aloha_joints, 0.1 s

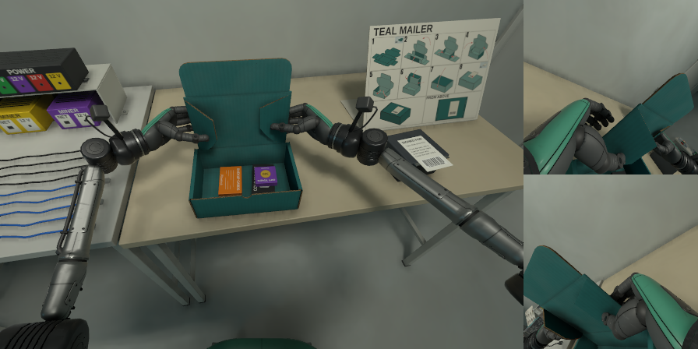R joints 44 38 -47 85 129 -23 2, 597 -31 931, -3 99 -16, 100 4 6, 2, tips 15 34 123, 20 50 124, 4 51 124, -12 52 121, -28 53 109. L joints 23 15 4 90 87 -57 12, 583 134 931, 5 -98 -17, -100 -3 -9, 54, tips 14 -10 124, 21 -79 125, 4 -79 125, -13 -80 121, -28 -82 110. Torso joints 232. Base. Head 0 42. Camera 141 0 1279, 64 0 -77, 0 -100 0
[0.393, 0.257, 0.063, 1.565, 1.523, -0.997, 0.204, 0.57, 0.014, -0.010, 0.124, 0.021, -0.079, 0.125, 0.004, -0.079, 0.125, -0.013, -0.080, 0.121, -0.028, -0.082, 0.110, 0.771, 0.663, -0.827, 1.490, 2.253, -0.400, 0.034, 0.02, 0.015, 0.034, 0.123, 0.020, 0.050, 0.124, 0.004, 0.051, 0.124, -0.012, 0.052, 0.121, -0.028, 0.053, 0.109, 0.232, 0.000, 0.000, 0.000, 0.000, 0.734]

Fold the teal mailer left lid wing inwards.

[0.425, 0.246, 0.037, 1.538, 1.496, -0.981, 0.222, 0.55, 0.015, -0.012, 0.125, 0.021, -0.080, 0.125, 0.004, -0.079, 0.125, -0.013, -0.080, 0.121, -0.028, -0.082, 0.110, 0.770, 0.663, -0.835, 1.489, 2.249, -0.394, 0.037, 0.00, 0.010, 0.063, 0.109, 0.019, 0.032, 0.114, 0.005, 0.034, 0.113, -0.012, 0.048, 0.118, -0.027, 0.052, 0.108, 0.232, 0.000, 0.000, 0.000, 0.002, 0.734]
